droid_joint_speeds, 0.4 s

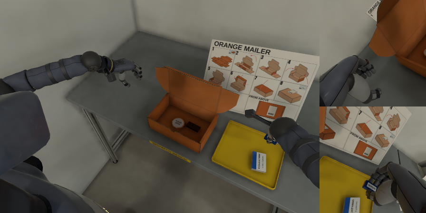R joints 101 51 -122 90 60 -45 68, 638 -325 968, 0 0 -100, 98 -18 0, 17, tips 16 32 124, 21 64 125, 4 65 125, -12 63 121, -27 62 109. L joints 67 62 -70 102 64 -47 22, 608 264 1027, 16 -7 -98, -91 37 -18, 40, tips 15 -20 124, 21 -75 125, 4 -74 125, -13 -75 122, -27 -77 110. Torso joints 755. Base. Camera 111 -223 1675, 51 37 -78, 51 -86 -7

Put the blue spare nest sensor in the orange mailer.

[0.07, -0.15, 0.07, 0.52, -0.23, -0.35, 0.47, 0.97, 0.000, 0.000, 0.000, 0.000, 0.000, 0.000, 0.000, 0.000, 0.000, 0.000, 0.000, 0.000, 0.000, 0.000, 0.000, 0.01, 0.00, 0.00, 0.00, 0.00, -0.01, 0.00, 0.59, 0.000, 0.000, 0.000, 0.000, 0.000, 0.000, 0.000, 0.000, 0.000, 0.000, 0.000, 0.000, 0.000, 0.000, 0.000, -0.003, 0.000, 0.000, 0.000]
